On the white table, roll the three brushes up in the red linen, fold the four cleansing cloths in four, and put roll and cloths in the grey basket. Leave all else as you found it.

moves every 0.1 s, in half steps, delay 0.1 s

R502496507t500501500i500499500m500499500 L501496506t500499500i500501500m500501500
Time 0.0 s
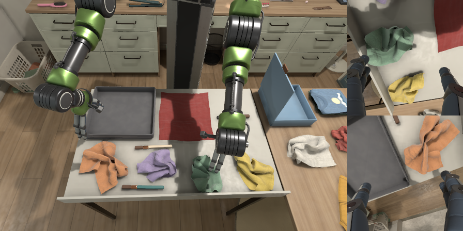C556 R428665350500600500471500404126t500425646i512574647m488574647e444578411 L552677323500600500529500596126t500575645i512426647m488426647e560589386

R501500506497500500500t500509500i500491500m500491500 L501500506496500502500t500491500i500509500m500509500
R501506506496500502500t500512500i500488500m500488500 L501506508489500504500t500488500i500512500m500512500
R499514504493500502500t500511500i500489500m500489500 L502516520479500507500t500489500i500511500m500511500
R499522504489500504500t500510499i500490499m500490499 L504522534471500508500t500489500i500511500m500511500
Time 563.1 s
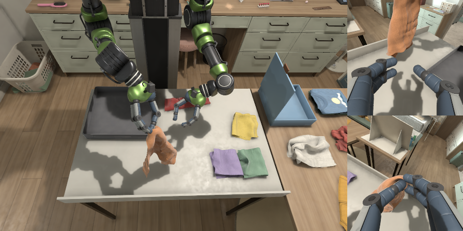C556 R488633322521552418417465456000t500493645i512505647m488505646e429622437 L516671355445547431422500562030t500524646i512477647m488477647e534618460

R500492500506518477500 L495488503
R500494500505514481500 L496490502497500500500
R500496500504510485500 L496492502499500502500
hold
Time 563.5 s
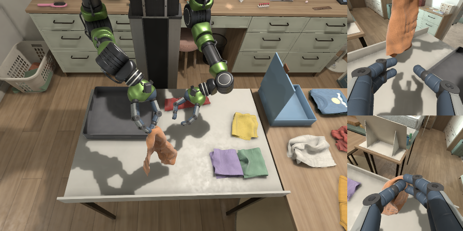C556 R488632322520553417411476463000t500493645i512505647m488505646e429622438 L515670355445546430422501562030t500524646i512477647m488477647e533618461

hold
hold
hold
hold
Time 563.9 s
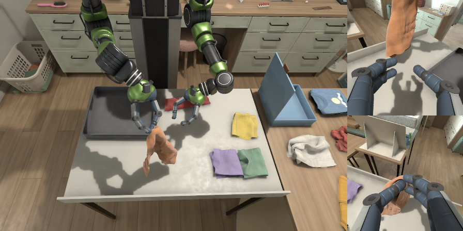C556 R488632322520553418409478464000t500493645i512505647m488505646e429622438 L515669355445545430422500562030t500524646i512477647m488477647e533618461

hold
hold
hold
hold
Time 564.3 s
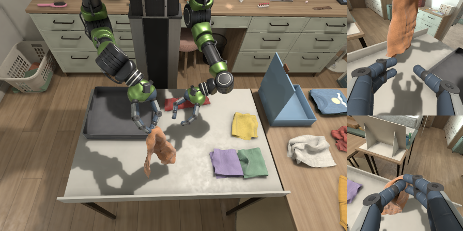C556 R488632322520553418409478464000t500493645i512505647m488505646e429622438 L515669355445545430422500562030t500524646i512477647m488477647e533618461

hold
hold
hold
hold
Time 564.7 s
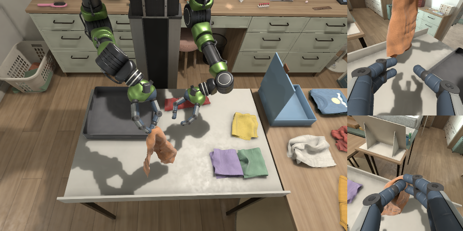C556 R488632322520553418409478464000t500493645i512505647m488505646e429622438 L515669355445545430422500562030t500524646i512477647m488477647e533618461

hold
hold
hold
hold
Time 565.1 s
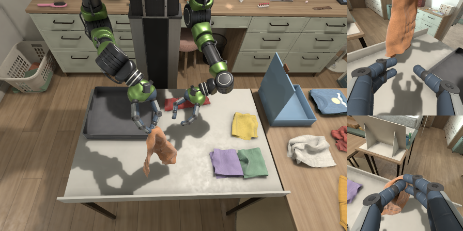C556 R488632322520553418409478464000t500493645i512505647m488505646e429622438 L515669355445545430422500562030t500524646i512477647m488477647e533618461

hold
hold
hold
hold
